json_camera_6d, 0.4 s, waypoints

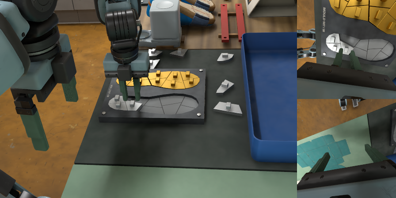R -146 29 646, 8 80 60, 23 -60 77, 110. L -46 -9 1090, 9 80 60, 99 0 -16, 23. Base. Camera 695, -9 -80 -60
{"right": {"position": [-0.146, 0.029, 0.646], "rotation": [-0.969, -0.073, 0.234, 0.230, -0.598, 0.767], "gripper": 0.110}, "left": {"position": [-0.046, -0.009, 1.090], "rotation": [0.128, -0.604, 0.787, 0.988, 0.004, -0.157], "gripper": 0.023}, "base": [0.000, 0.000, 0.000]}

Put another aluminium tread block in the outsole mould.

{"right": {"position": [-0.146, 0.029, 0.646], "rotation": [-0.969, -0.072, 0.235, 0.230, -0.598, 0.767], "gripper": 0.110}, "left": {"position": [0.037, -0.041, 1.096], "rotation": [-0.257, -0.564, 0.785, 0.963, -0.220, 0.157], "gripper": 0.023}, "base": [0.000, 0.000, 0.000]}
